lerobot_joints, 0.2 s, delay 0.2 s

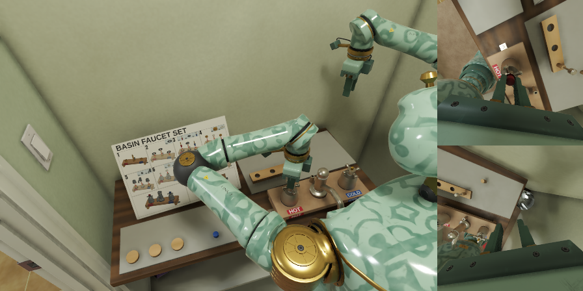R joints 123 26 -94 71 -119 130 -37, 565 -173 1140, 0 -1 -100, 59 -81 1, 32. L joints 103 35 -83 129 -122 118 110, 360 112 1000, 0 0 -100, 82 -57 0, 17. Torso joints 281. Base. Camera -97 381 1675, 71 -9 -70, -23 -97 -10
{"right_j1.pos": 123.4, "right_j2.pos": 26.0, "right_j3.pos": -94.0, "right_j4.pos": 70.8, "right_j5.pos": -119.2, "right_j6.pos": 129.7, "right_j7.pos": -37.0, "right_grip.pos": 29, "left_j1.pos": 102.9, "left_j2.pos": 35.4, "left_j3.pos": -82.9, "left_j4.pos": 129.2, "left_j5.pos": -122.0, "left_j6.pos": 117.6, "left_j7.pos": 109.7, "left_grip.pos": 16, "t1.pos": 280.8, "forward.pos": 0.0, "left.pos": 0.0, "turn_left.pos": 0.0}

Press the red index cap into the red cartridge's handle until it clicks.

{"right_j1.pos": 123.4, "right_j2.pos": 25.8, "right_j3.pos": -94.1, "right_j4.pos": 70.4, "right_j5.pos": -119.2, "right_j6.pos": 129.7, "right_j7.pos": -37.2, "right_grip.pos": 29, "left_j1.pos": 101.4, "left_j2.pos": 35.7, "left_j3.pos": -84.0, "left_j4.pos": 129.5, "left_j5.pos": -123.5, "left_j6.pos": 116.4, "left_j7.pos": 110.1, "left_grip.pos": 8, "t1.pos": 280.7, "forward.pos": 0.0, "left.pos": 0.0, "turn_left.pos": 0.0}
